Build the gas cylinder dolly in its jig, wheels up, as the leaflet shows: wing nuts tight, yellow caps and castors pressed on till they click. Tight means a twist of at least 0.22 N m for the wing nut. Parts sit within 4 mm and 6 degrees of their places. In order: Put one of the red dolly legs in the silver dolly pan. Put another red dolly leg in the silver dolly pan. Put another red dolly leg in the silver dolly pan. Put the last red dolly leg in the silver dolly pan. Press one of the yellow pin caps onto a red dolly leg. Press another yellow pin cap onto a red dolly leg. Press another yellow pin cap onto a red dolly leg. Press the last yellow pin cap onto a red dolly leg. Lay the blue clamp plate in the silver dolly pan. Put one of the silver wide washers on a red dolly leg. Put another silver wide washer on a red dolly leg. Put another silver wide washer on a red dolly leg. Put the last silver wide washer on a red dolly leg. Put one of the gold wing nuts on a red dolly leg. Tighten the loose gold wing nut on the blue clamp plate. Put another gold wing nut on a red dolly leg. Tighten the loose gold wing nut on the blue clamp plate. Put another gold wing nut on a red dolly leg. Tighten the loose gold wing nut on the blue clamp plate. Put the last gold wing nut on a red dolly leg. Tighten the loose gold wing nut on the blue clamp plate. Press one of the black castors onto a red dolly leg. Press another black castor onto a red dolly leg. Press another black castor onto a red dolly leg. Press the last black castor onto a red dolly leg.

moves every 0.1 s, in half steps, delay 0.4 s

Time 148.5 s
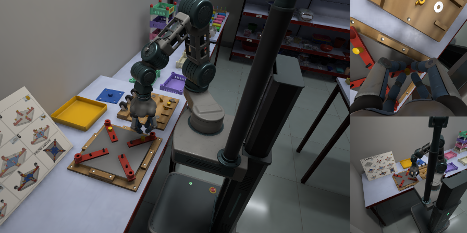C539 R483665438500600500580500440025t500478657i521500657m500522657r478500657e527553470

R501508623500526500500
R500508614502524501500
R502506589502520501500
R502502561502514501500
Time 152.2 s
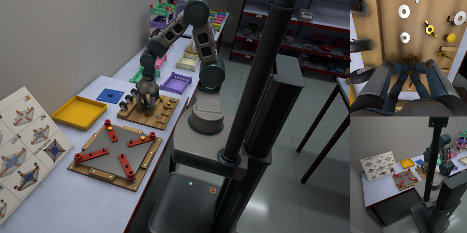C539 R484675490499600500552500414011t500487656i515500657m500517657r485500657e530555484

R481486372500480500500
R483486373500480500500
R484484371498480499500e468506462
R484484371498480499500e464510456
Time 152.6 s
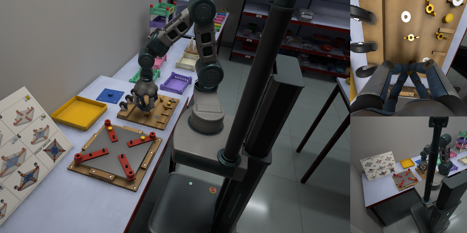C539 R482670475500600500558500419011t500487656i515500657m500517657r485500657e532553480

R485484374498480499500e460510454
R483486373500480500500i471501480m500468478r529501480
R483486373500480500500i471501480r529501480
R484486371498480499500i471501480r529501480
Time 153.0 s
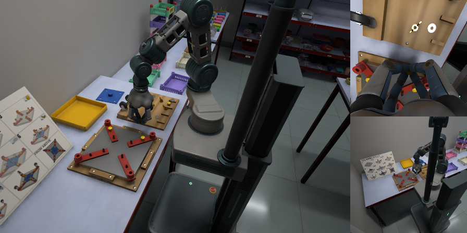C539 R478667448500600500569501428011t500487656i515500657m500517657r485500657e526553472

R483486373498482499500i471501480r529501480
R482496381498482499500i471501480r529501480
R486510394499484502500i471502480r529502480
R490526427499488502500t500518490i471502480r529502480
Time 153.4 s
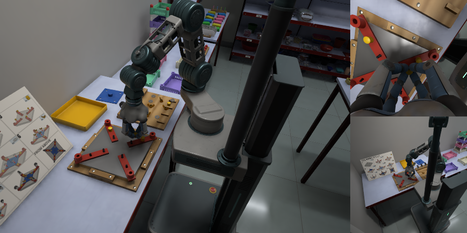C539 R475663422500600501579501438011t500487656i515500657m500517657r485500657e517555461

R494534461i471502480r529502480e482524463
R499524487498498499500i471502480r529502480
R501508498i471502480r529502480
R500500500i471502480r529502480
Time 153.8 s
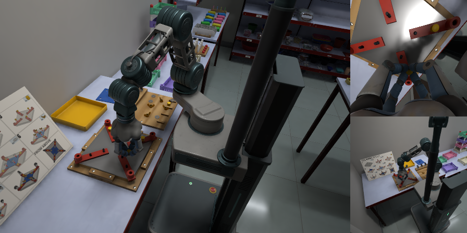C539 R472663397500600501586500449011t500487656i515500657m500517657r485500657e507559447

Ri471502480r529502480
Ri471502480r529502480
R499500502t500526482i459502467m500458465r540502467
R495502502t500531478i455502459m500453457r545502459
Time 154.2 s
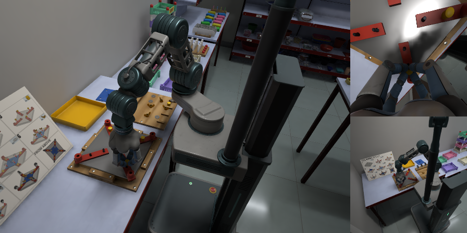C539 R472667392500600500587500451011t500487656i515500657m500517657r485500657e504562441

R495508502t500531477i454502458m500453456r545502458
R497516501i454502457r545502457
R500520500i454502457m500452455r545502457
R500522500i454502457r545502457
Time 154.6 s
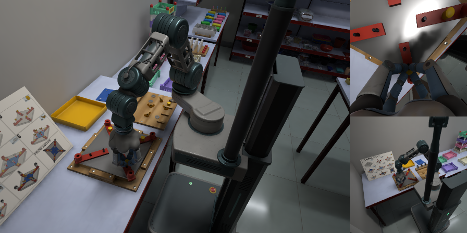C539 R471667392500600500587500451011t500487656i515500656m500517657r486500657e505562442

R500522500i454502458r545502458
R499524502i454502458r545502458
R499524502i454502458m500453456r545502458
R499532502t500530478i454502457r545502458
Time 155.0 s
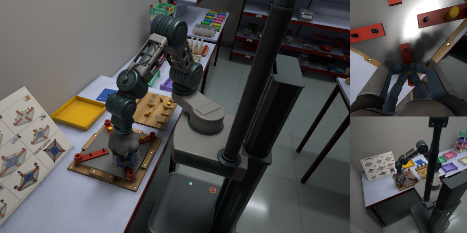C539 R471670392500600500587500451010t500487656i515500656m500517657r486500656e503563441

Rt500531476i454500458m500453458
R499520502
R499510502
R499502502
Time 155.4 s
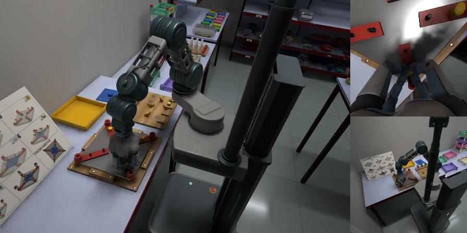C539 R471673392500600500587500451010t500488656i515500656m500517656r486500656e503564440

R499500502
R499500502
hold
hold
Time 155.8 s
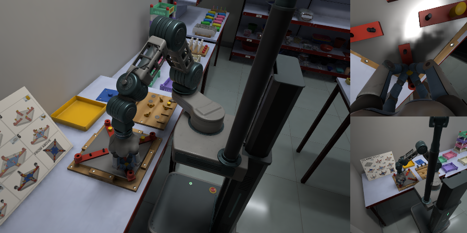C539 R471673392500600500587500451010t500488656i515500656m500517656r486500656e503564440

R499498502t500517489i473500482m500473482r527500482
Rt500499500i499500500m500499500r501500500
R500498500t500498500i502500500m500502500r498500500
R500494500t500496500i504500500m500504500r496500500
R500476500t500493500i506500499m500506499r494500499
R502460505500502500500t500492501i507500500m500507500r493500500
R509460525500514500500i505500500m500503500
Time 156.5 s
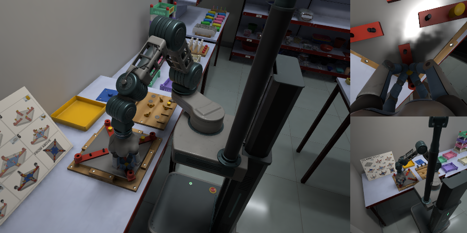C539 R471673392501600500587500451012t500487656i516500657m500518657r485500657e503564440

R518474552500528500500i502500501r497500501
R531486585500546500500
R541494609500560500500i500500501m500499501
R545498621500566500500e571478577
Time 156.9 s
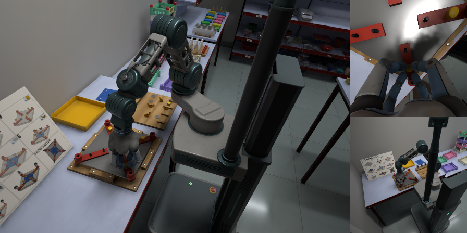C539 R471668392500600500587500451025t500479656i521500656m500523657r479500656e504562442

R544500623501568498500e574482574
R546500623501570498500
R546500623501568498500
R544500623501568498500
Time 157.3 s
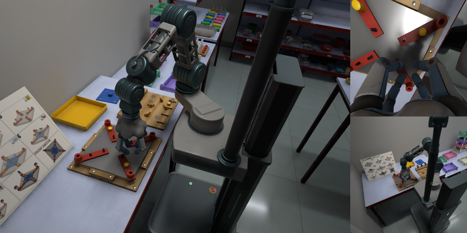C539 R476664408500600500569500427029t500477657i524500657m500524657r476500657e513557454

R544500624503568499500
R544500624503568499500
R546500623501568498500
R546500623501568498500e579500512
